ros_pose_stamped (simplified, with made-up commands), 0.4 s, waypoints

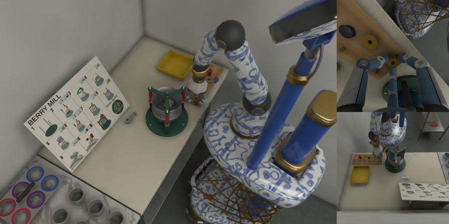R 344 -2 24, 0 0 -100, -45 89 0, 22, tips 0 -19 147, 17 10 147, -16 9 147. Base. Camera -158 788 1222, 38 -44 -82, -75 -66 1
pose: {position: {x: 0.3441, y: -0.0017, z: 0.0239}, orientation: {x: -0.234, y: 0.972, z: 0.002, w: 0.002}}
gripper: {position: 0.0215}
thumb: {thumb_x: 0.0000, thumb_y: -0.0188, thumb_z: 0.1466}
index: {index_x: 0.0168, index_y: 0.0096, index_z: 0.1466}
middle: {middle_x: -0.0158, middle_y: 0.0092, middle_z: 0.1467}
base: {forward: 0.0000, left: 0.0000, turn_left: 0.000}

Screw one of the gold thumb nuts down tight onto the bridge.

pose: {position: {x: 0.3441, y: 0.0026, z: 0.0677}, orientation: {x: -0.253, y: 0.967, z: 0.002, w: 0.001}}
gripper: {position: 0.0069}
thumb: {thumb_x: 0.0000, thumb_y: -0.0088, thumb_z: 0.1422}
index: {index_x: 0.0051, index_y: 0.0027, index_z: 0.1409}
middle: {middle_x: -0.0051, middle_y: 0.0029, middle_z: 0.1413}
